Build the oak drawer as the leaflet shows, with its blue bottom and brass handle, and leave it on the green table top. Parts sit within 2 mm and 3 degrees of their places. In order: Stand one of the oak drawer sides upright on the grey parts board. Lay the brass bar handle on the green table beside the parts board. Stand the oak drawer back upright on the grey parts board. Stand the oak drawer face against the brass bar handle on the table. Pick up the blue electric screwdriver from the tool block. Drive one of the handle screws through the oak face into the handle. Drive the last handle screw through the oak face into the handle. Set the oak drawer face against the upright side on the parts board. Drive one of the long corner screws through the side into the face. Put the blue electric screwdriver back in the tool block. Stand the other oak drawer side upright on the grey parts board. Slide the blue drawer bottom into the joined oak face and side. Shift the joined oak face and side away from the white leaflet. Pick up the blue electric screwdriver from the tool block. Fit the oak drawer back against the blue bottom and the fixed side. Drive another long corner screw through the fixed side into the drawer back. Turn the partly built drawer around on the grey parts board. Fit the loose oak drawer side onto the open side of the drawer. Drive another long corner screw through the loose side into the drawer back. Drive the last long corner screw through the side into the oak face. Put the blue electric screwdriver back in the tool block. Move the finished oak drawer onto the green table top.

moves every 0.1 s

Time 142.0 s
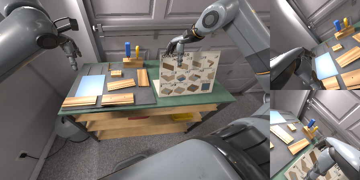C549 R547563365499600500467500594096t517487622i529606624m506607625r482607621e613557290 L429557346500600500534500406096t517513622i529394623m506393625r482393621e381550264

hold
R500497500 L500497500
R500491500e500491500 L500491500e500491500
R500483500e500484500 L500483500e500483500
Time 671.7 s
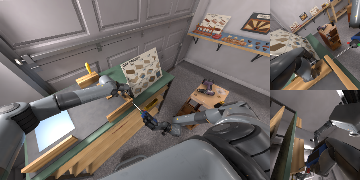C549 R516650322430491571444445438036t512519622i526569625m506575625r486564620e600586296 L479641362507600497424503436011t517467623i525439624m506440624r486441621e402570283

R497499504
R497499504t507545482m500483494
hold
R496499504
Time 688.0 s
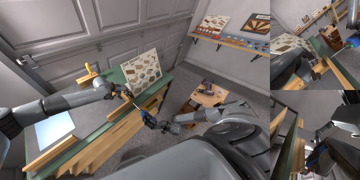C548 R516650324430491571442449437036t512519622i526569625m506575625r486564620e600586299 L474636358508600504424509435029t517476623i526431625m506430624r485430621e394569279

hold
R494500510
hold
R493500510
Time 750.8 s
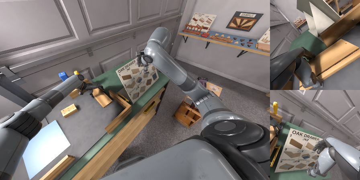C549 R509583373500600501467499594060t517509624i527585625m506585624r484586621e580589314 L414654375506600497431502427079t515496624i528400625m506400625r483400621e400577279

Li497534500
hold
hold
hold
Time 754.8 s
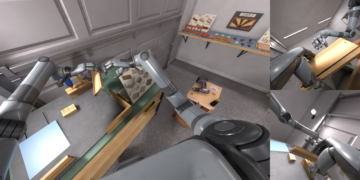C549 R458588362436576489424436495044t517516624i526577625m506577624r485578621e562604309 L428600372566571524433570476078t516497624i528402625m506402625r483402621e394575273

R471503493506479511500
R474503494505481510500
R482502496504486508500
R489501498502491505500
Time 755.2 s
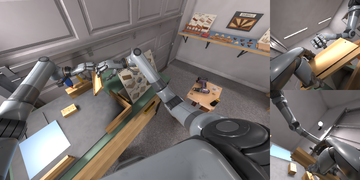C549 R449589359431569478436428474044t517516624i526577625m506577624r485578621e549601314 L428600373566571524433571476078t516497624i528402625m506402625r483402621e394575273

R495500499501496502500
hold
hold
hold
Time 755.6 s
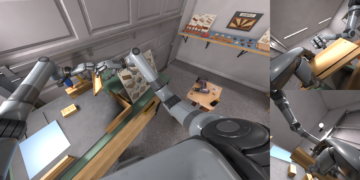C549 R448589359431568476438427471044t517516624i526577625m506577624r485578621e547600315 L428600373566571524433571476078t516497624i528402625m506402625r483402621e394575273

R493507499499501499500t500503500i500497500m500498500r500497500
R487514498499502498500t500505500i500495500m500495500r500495500
R484516496t500505500
R486514495500501499500i500498500m500499500r500496500
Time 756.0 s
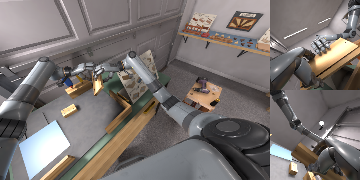C549 R443594359431569476436428473036t517520624i526573625m506573624r485574621e545601314 L428600372566571524433571476078t516497624i528403625m506402625r483402621e394575273

R491509495t501515497i499492498m500497499
Rt500502500i500498500m500499500
Rt501511498i499493499m500496500
Rt499494501i500503501m500500501
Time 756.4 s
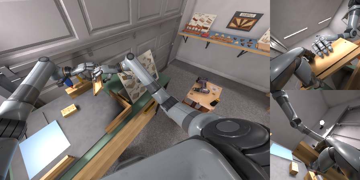C549 R441596357432569477436428473025t517528623i525568624m506571624r485571621e544602313 L428600373566571524433571476078t516497624i528403625m506402625r483402621e394575273

hold
hold
Rt500503500i500496500m500495500r500495500
hold
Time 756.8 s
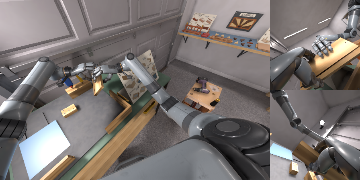C549 R441596357432569477436428473026t517526623i525568625m506568625r485569621e544602313 L428600373566571524433571476078t516497624i528403625m506402625r483402621e394575273

Ri500495500m500494500r500495500 Lt506445485i498531500m499512500
Rt500503500i500495500m500495500r500495500
Rt500502500i500495500m500495500r500495500
Rt500502501i500495500m500494500r500495500
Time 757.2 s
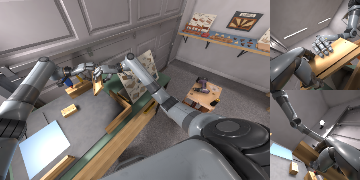C549 R441596357432569477436428473016t517530623i525562625m506562625r486563621e544602313 L428600373566571524433571476078t517497623i528402625m506402625r483402621e394575273

Rt500503501i500495500m500494500r500495500
Rt500504500i500495500m500499500r500495500
Rr500495500
Rt502519494i499491496m500494497r500497499
Rt504535484i498481491m500488495r500494498
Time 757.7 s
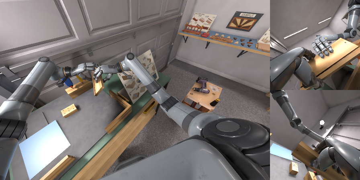C549 R441596357432569477436428473010t517532624i525558625m506559625r486559622e544602314 L428600373566571524433570476078t517497623i528402625m506402625r483402621e394575273

Rt507546473i498474486m500484493r501491496
Rr501492497
Ri498473487
Ri498473486m500484492
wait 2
L500499499t503471498i499516502m499506501r500506501
Lt500500499i500500501m500501500r500500501
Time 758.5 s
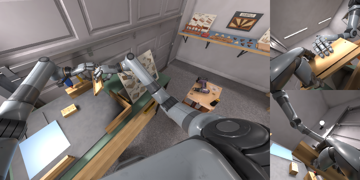C549 R441596357432569477436428473008t517534623i525558625m506559625r486559621e544602313 L428600373566571524433571476079t517497624i528402625m506402625r483402621e394576273

Lt500501500i500499500m500499500r500499500
Lt500501500i500499500m500498500r500498500
Lt500501500i500499500m500497500r500498500
Lt500501500i500497500m500497500r500497500
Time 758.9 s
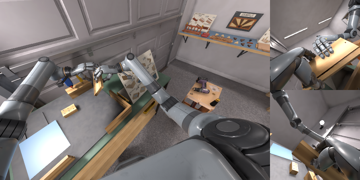C549 R441597358432569477436428473008t517534623i525559625m506558625r486558621e544602313 L428600372567571524433571476084t517501623i528400625m506400625r483401621e394575273

Lt500511499i501494498m500493500r499493500
Lt500510500r500495500
Li500497499m500498500r500499500
Li500498500m500502500
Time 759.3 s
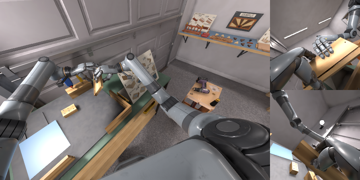C549 R441597357432569476436428474008t517534623i525559625m506558625r486558621e544602313 L428600372566571524433571476096t516510623i529398625m506393625r482394621e394575273

Lt501499500i500499500m500503500
hold
hold
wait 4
Rr501492497
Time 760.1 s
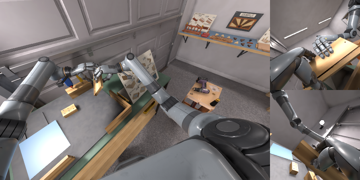C549 R441597357432569476436428474008t517534623i525559625m506558625r486558621e544602313 L428600372566571524433571476096t517510623i529397624m506396625r482396621e394575273

hold
hold
L498497499
R500500500500501500500 L494494497
